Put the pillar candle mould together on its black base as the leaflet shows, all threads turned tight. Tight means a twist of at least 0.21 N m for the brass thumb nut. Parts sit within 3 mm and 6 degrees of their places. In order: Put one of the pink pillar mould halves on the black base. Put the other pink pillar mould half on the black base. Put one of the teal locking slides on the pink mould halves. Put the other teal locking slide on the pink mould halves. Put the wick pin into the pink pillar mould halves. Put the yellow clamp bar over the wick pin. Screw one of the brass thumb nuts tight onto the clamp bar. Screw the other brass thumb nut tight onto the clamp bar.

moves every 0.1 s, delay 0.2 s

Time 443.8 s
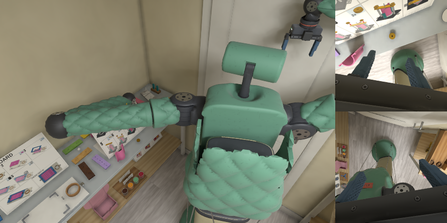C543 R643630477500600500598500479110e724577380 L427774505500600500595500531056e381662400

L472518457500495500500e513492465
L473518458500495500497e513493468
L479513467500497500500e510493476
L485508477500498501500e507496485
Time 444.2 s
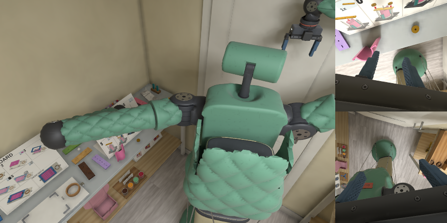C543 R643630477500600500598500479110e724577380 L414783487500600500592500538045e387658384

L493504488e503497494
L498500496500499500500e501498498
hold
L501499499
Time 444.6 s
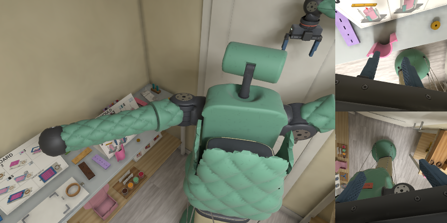C543 R643630476500600500598500479110e724577380 L409786479500600500591500541045e389656380

L501501499500500500493
L502510499
L502520499500499501485e494510511
L502526498e493513514
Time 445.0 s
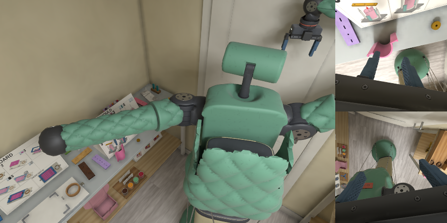C543 R643630477500600500598500479110e724577380 L409787479500600500591500541039e388657381

L502527499500500500496e493513514
L501524499e494512514
L501519499e495509512
L501509499e497504506
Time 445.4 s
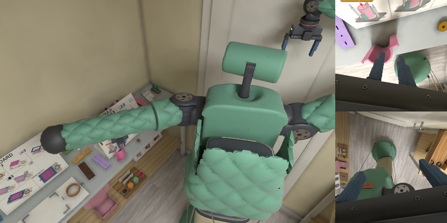C543 R643630477500600500598500479110e724577380 L409800479500600500591500542026e385662387

L501502499e499502502
hold
L501498499500500500474
hold
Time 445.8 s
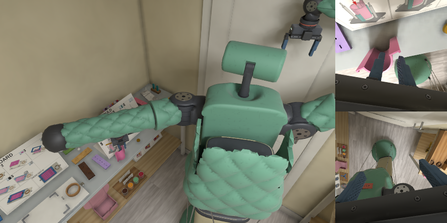C543 R643631477500600500598500479110e725577380 L409803479500600500591500542026e385664389

L500499499
hold
L501498499
L501491499
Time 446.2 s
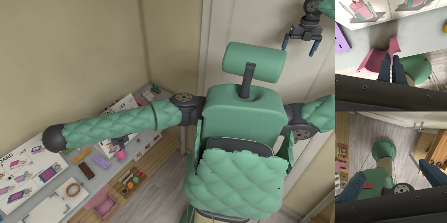C543 R643630477500600500598500479110e724577380 L409803479500600500591500542005e385663389

L501484499
L501481499e504493488
L501482498
L501488499
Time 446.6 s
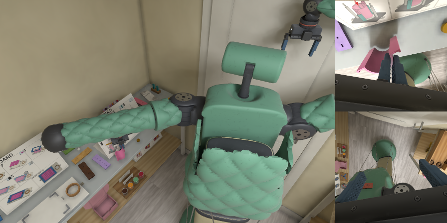C543 R643630477500600500598500479110e724577380 L409799479500600500591500542005e386661386

hold
hold
hold
L500499499
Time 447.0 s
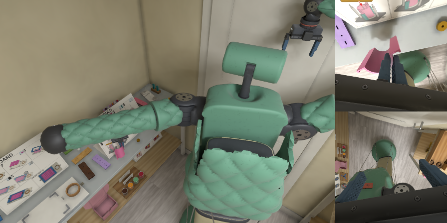C543 R644630477500600500598500479110e724577380 L409795479500600500591500542005e386660385

hold
L502498499
L503498499
hold
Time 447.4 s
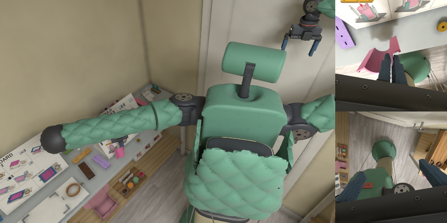C543 R643630477500600500598500479110e724577380 L409796479500600500591500542005e386660385

hold
hold
L506491506500497500500
L511482515500495500500e499505502
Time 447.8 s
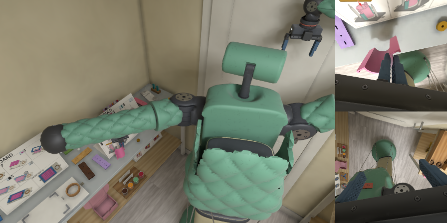C543 R643630477500600500598500479110e724577380 L410796479500600500591500542005e386660385

L517474524500493500500e497507507
L521471531500490500500e494508513
L525470537500488500500e491509523
L526474538500488500500e490512527
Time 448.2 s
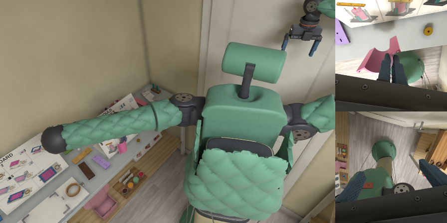C543 R643630477500600500598500479110e724577380 L416786489500600500586500552005e385663389

L527476541501488500500e490513534
L528480542500487500500e489516540
L529482543500486500500e490516547
L529483544501486500500e491511551
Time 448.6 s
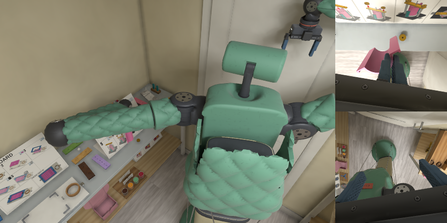C543 R643631477500600500598500479110e724577380 L427777506500600500574500567005e380668403

L529486542500487500500e492508552
L529485543500487500500e494509553
L529484543501487500500
L529485542501486500500
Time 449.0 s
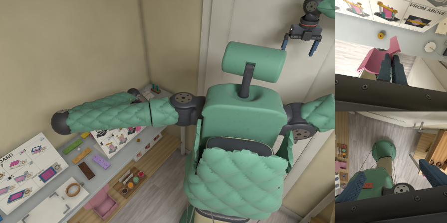C543 R643630477500600500598500479110e724577380 L439770526500600500559500581005e377673425

L529485543501486500500
L529485543500487500500
L529485544500487500500
L529485543501486500500
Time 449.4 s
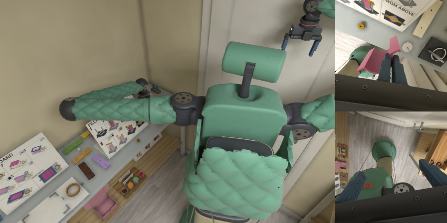C543 R643630477500600500598500479110e724577380 L451765545500600500542500591005e378674449

L529485543501486500500
L529485543500486500500
L529487543500487500500e516497556
L529490543501487500500e519494556
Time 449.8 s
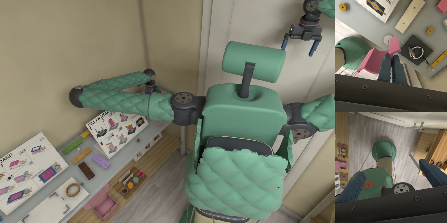C543 R643630477500600500598500479110e724577379 L463759564500600500522500598005e383674472

L528500542501487500500
L528511540501487500500
L524525534501489500500
L520536529501491500500
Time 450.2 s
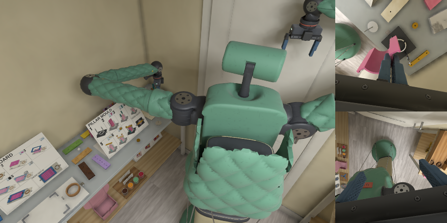C543 R644630477500600500598500479110e724577379 L475760583500600500502500600005e391672494

L515545523501492500500
L512546518501494500500e522511533
L510545514501495500500
L509542511501496500500
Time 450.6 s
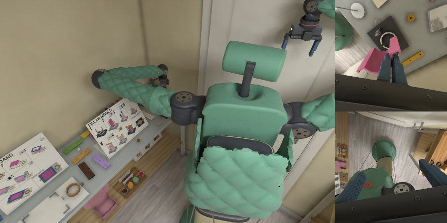C543 R643630477500600500598500479110e724577379 L482778595500600500490500600005e400676510

L505534506
L502524502
L501512499
L500502498500499500500
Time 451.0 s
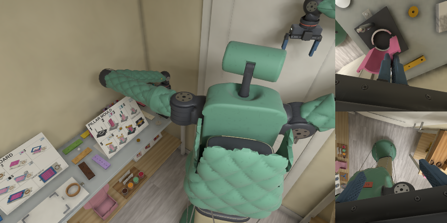C543 R644630477500600500598500479110e724577379 L484794599500600501486499599005e406681517

L500498498
hold
hold
L500500499
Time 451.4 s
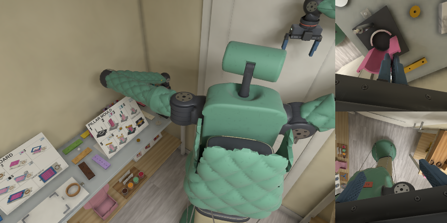C543 R643630477500600500598500479110e724577379 L484795598500600501486499599005e406682517

L499502498500499500500
L500503498
L500503499
L501504499
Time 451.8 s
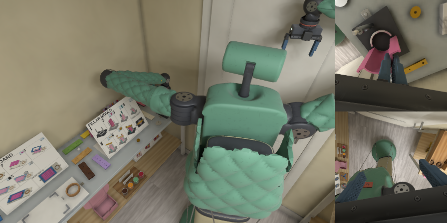C543 R643630477500600500598500479110e724577379 L484796598500600501485499599005e406682517

L501504499
L501504499
L501504499
L501502499
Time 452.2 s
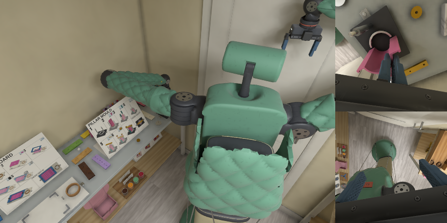C543 R643630477500600500598500479110e724577379 L484799598500600501485499599005e407683518

L501500499
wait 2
L500499498500500500517
hold
L501499499
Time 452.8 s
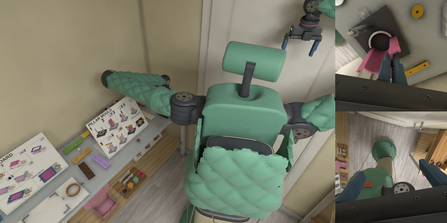C543 R643630477500600500598500479110e724577379 L484800598500600500485500599005e407684518

hold
L500491499e502496503
L499479498e499490500
L494467495500497500500
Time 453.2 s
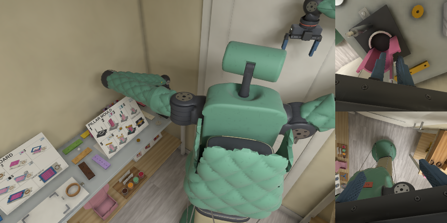C543 R643630477500600500598500479110e724577379 L484800598500600500485500599022e407683518

L485459490500494500500
L473460485500491500500
L464462481500488500500
L460467479500486500500
